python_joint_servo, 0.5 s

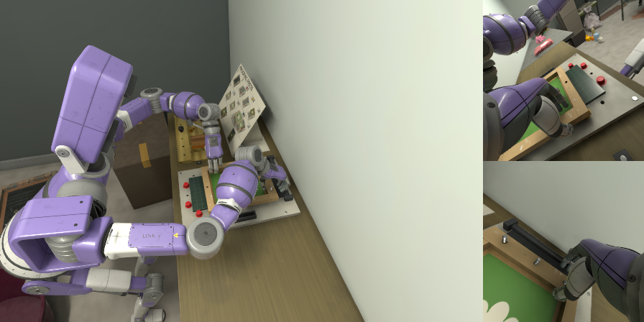R joints 114 15 -74 75 47 -80 56, 670 -1 55, -2 -1 -100, 100 4 -2, 46, tips 15 17 125, 21 77 126, 4 77 126, -13 77 122. L joints 109 60 -72 108 112 -71 -47, 464 156 55, -2 -1 -100, 1 100 -1, 35, tips 15 -22 125, 24 -72 126, 6 -72 126, -10 -41 66. Torso joints 291. Base. Camera 412 -584 822, 16 69 -71, 97 -23 0
right.servo_j([1.998, 0.255, -1.292, 1.307, 0.819, -1.391, 0.970])
right.gripper.move(0.046)
right.move_thumb(0.015, 0.017, 0.125)
right.move_index(0.021, 0.077, 0.126)
right.move_middle(0.004, 0.077, 0.126)
right.move_ring(-0.013, 0.077, 0.122)
left.servo_j([1.906, 1.047, -1.249, 1.881, 1.947, -1.235, -0.819])
left.gripper.move(0.035)
left.move_thumb(0.015, -0.022, 0.125)
left.move_index(0.024, -0.072, 0.126)
left.move_middle(0.006, -0.072, 0.126)
left.move_ring(-0.010, -0.041, 0.066)
torso.move(0.291)
base.move(0.000, 0.000, 0.000)

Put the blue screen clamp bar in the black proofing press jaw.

right.servo_j([2.054, 0.245, -1.253, 1.301, 0.857, -1.450, 0.940])
right.move_thumb(0.015, 0.016, 0.125)
right.move_middle(0.004, 0.078, 0.126)
right.move_ring(-0.013, 0.076, 0.122)
left.servo_j([1.978, 1.044, -1.220, 1.883, 1.991, -1.299, -0.772])
left.move_thumb(0.015, -0.021, 0.125)
